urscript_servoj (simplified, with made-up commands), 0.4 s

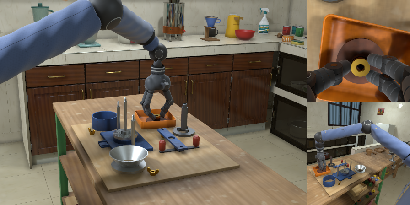R joints 116 -3 -128 67 -64 38 -18, 916 103 54, 0 -1 -100, -100 4 0, 24, tips 0 -24 177, 15 23 178, -15 23 178. Torso joints 549. Base. Camera 207 -1338 616, 41 86 -30, 90 -43 2
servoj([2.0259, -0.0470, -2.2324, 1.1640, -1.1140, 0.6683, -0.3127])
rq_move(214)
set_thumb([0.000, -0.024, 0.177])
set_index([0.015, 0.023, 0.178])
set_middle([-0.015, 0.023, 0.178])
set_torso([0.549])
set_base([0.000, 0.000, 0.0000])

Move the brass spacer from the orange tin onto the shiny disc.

servoj([2.0294, -0.0478, -2.2321, 1.1612, -1.1168, 0.6718, -0.3159])
rq_move(243)
set_thumb([0.000, -0.016, 0.174])
set_index([0.015, 0.017, 0.176])
set_middle([-0.015, 0.017, 0.176])
set_base([0.000, 0.000, 0.0002])
